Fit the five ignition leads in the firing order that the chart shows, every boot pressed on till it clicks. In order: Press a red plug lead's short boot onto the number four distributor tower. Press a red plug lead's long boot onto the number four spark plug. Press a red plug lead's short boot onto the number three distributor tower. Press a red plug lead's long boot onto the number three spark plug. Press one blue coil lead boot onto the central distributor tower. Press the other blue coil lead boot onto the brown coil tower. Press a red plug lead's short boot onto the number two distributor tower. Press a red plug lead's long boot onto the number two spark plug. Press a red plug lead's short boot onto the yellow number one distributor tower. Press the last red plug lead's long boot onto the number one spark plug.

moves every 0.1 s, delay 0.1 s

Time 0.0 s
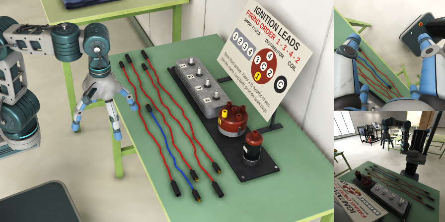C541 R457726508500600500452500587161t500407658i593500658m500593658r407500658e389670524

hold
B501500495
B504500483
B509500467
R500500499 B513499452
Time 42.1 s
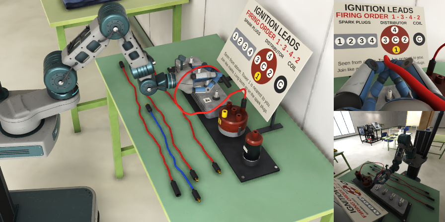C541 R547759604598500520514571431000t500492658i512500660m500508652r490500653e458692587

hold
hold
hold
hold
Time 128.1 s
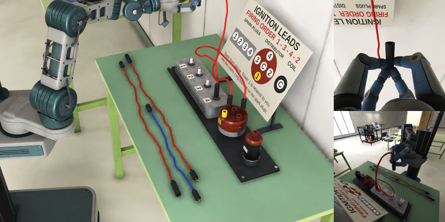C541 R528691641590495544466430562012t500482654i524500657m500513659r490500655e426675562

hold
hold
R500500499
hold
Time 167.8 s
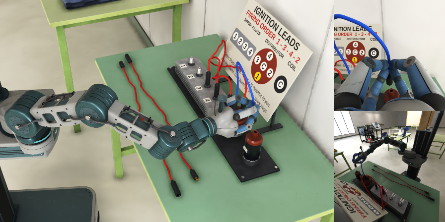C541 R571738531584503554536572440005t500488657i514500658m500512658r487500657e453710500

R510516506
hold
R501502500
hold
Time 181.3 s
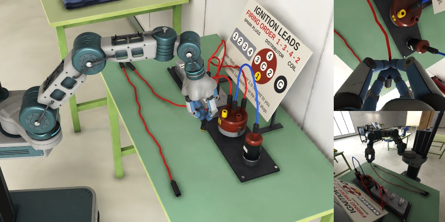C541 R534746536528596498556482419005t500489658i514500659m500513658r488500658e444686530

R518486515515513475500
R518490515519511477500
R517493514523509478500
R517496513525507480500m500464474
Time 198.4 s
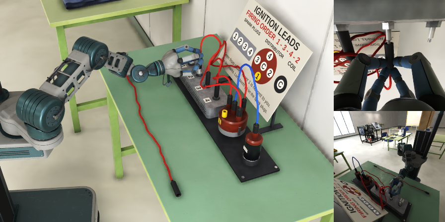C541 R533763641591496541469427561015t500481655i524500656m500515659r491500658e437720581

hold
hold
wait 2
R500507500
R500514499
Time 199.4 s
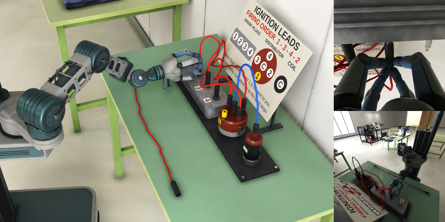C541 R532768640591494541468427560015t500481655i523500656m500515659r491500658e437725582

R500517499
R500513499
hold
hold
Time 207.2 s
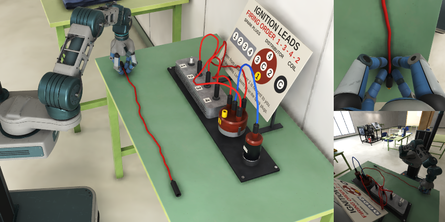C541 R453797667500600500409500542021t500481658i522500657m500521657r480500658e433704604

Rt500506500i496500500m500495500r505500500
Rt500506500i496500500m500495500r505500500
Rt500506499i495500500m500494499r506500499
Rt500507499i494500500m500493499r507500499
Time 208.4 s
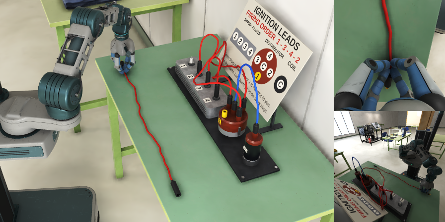C541 R453797667500600500409500542006t500490658i516500659m500514659r489500658e433703604

R501487499
R501471498500501500500
R503457495500502500500
R505450491500504500500
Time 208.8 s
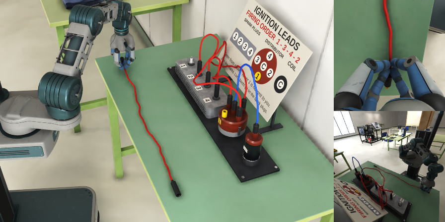C541 R454789667500600500410500543005t500490658i516500659m500514659r489500658e432701603

R509444484500511500500e499480479
R512442478500519500500e500481476
R515445474499526500500
R517450472499530500500
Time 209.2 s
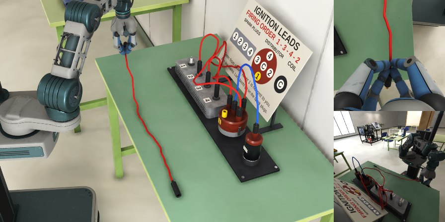C541 R459762658500600501424500565005t500490658i516500659m500514659r489500658e432689591

R518456469499532501500
R520459466499533501500
R522462465500533500500
R523465465500533500500
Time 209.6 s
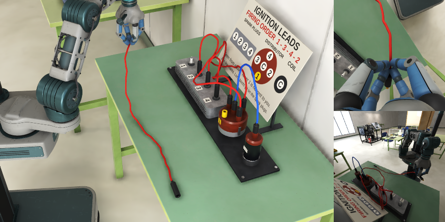C541 R467746646500600500458500591005t500490658i516500659m500514659r489500658e433684583

R524467462500533500500
R525470461501532500500e503495477
R525473461503531498500e502494473
R525475461505531497500
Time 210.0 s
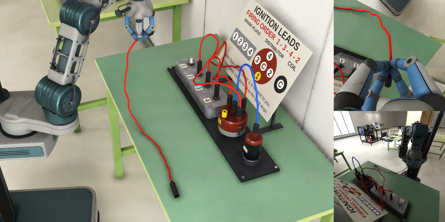C541 R477732630501600502505498600005t500490658i516500659m500514659r489500658e434681573

R525477462508531495500
R525480462509530494500
R526481462511529494500e488488465
R526484463513529494500e490490464
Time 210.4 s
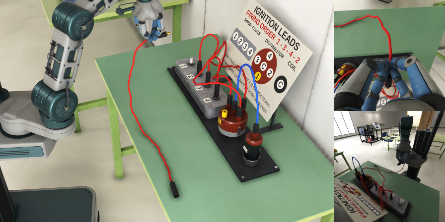C541 R489722614512599512548484586005t500491658i516500659m500514659r489500658e431677560

R523486466514529495500
R523487465515529496500
R524488466516528497500
R525490467517527497500
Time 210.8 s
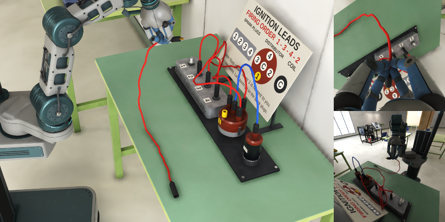C541 R502715597528593525580463547005t500491658i516500659m500514659r489500658e426673543

R524491469517527497500
R524493471518527498500
R524495472519526498500
R524496472520525498500
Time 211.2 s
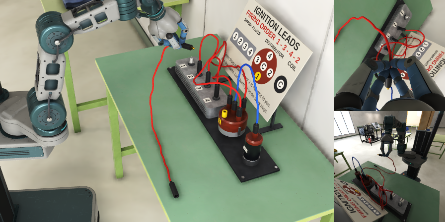C541 R511712586541585533589454507004t500491658i516500659m500514659r489500658e422673536

R523497474521525499500m500463473
R523500476522524499500
R522502478523523499500
R521502479524522500500
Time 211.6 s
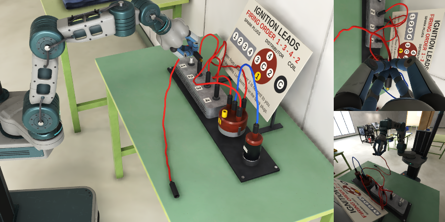C541 R522711576556572541582459461004t500491658i516500659m500514658r489500658e419673530

R521504482525521500500
R520507484526520500500
R519508485526519500500
R519509487527518501500
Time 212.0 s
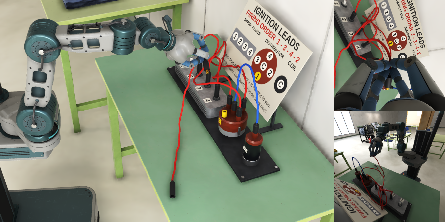C541 R531713569568557546565482426004t500491658i516500659m500514658r489500658e417673525

R518512489528517501500
R517514491528516500500
R515515493529515500500
R515517495530514501500e514507495
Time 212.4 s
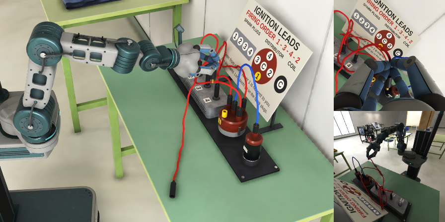C541 R539717564579539547544517412003t500491658i516500659m500513658r489500658e419674523

R515520496530512500500
R514523497530510499500
R515531501530508497500
R516539503528506494500
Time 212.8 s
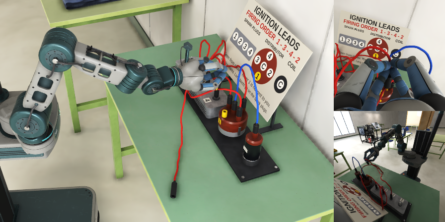C541 R546726562587518546530556423003t500492658i516500659m500513658r489500658e427678522

R515546503519503493500
R512547503509501495500
R508538503
R504526503500500498500
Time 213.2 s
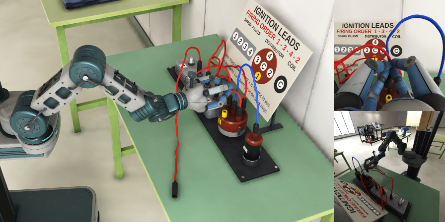C541 R552744564589501545531571437002t500492657i516500659m500513658r489500658e446692522

R502514502
hold
hold
R500500500
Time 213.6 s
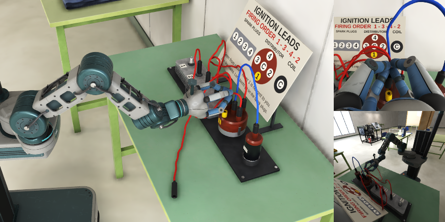C541 R552749564589500545532571437002t500492657i516500659m500513658r489500658e451698522

hold
hold
hold
hold
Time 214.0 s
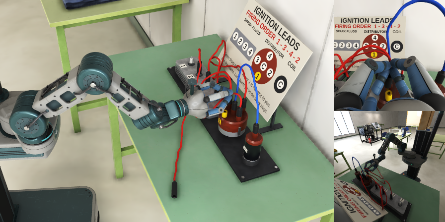C541 R552749564589500545532570437002t500492657i516500659m500513658r489500658e451698522

hold
hold
hold
hold
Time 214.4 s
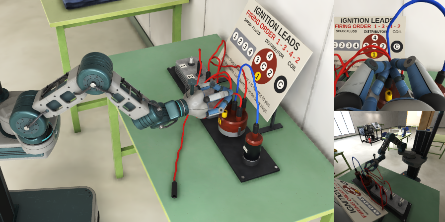C541 R552749564589500545532570437002t500492657i516500659m500513658r489500658e451698522

hold
R499502500500500498500
R497504499499500495500
R496505498499500494500
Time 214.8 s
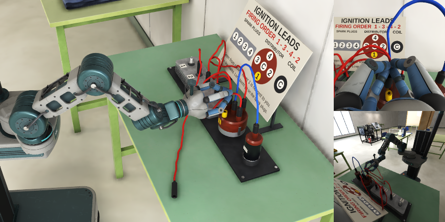C541 R552749564589498545533570436002t500492657i516500659m500513658r489500658e451698521

R496504498499500494500
R498505500
R501506501
R503507502
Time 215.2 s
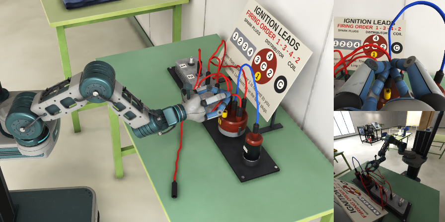C541 R551751564589493545538566435002t500492657i516500659m500513658r489500658e452704520

R504507501
R502508500
R499511500
R498513500
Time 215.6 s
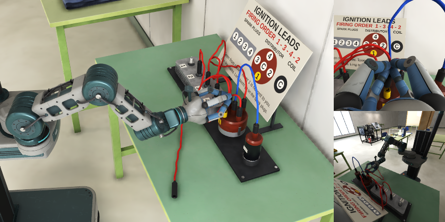C541 R552754564589492545538566436002t500492657i516500659m500513658r489500658e454707520

R499517501
R499520502
R499522504
R499521506
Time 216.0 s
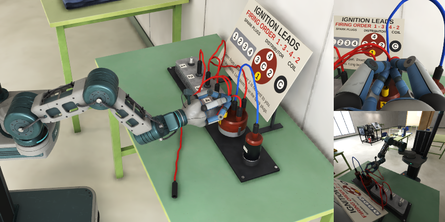C541 R552755562589489543539566436002t500492658i516500659m500513658r489500658e455710519

R499521507
R500515507
R500512500
hold
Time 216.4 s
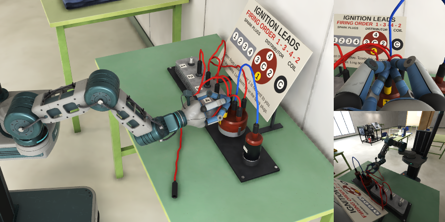C541 R551757564589490545539566436002t500492657i516500659m500513658r489500658e455711520

hold
R500507501
R500502500
R501497500499500502500
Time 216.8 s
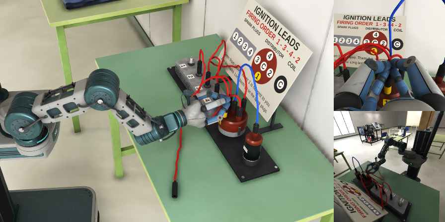C541 R551757564589491545539566436002t500492657i516500659m500513658r489500658e455711520

R500495500
R500496501
hold
hold
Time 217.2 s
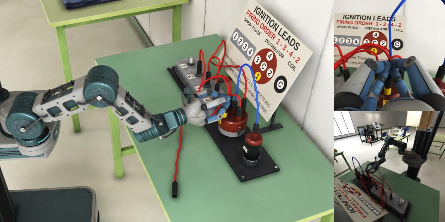C541 R551756564589493545538566435002t500492657i516500659m500513658r489500658e454708520

hold
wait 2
R500503500
R500507500t500524484i463500474m500464474r535500474
R500507500t500515489i472500481m500474482r526500482
